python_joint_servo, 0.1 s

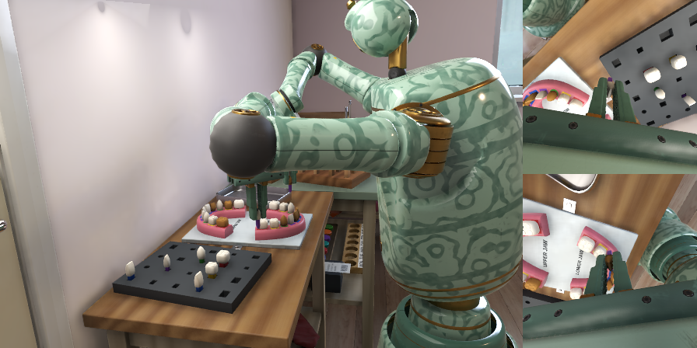R joints 138 31 -115 128 131 -80 -9, 400 -108 117, 0 1 -100, -87 -50 0, 10. L joints 115 44 -92 128 133 -110 68, 422 158 117, 0 1 -100, 77 64 1, 10. Torso joints 188. Base. Camera 191 987 432, 25 -93 -26, -97 -24 -5
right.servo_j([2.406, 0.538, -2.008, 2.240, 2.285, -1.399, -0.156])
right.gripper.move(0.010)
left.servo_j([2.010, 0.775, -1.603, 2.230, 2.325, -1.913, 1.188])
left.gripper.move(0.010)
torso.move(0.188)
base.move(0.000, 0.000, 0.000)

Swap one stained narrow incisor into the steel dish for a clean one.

right.servo_j([2.413, 0.655, -2.050, 2.237, 2.285, -1.452, -0.216])
right.gripper.move(0.000)
left.servo_j([2.025, 0.618, -1.607, 2.203, 2.320, -1.868, 1.267])
left.gripper.move(0.000)
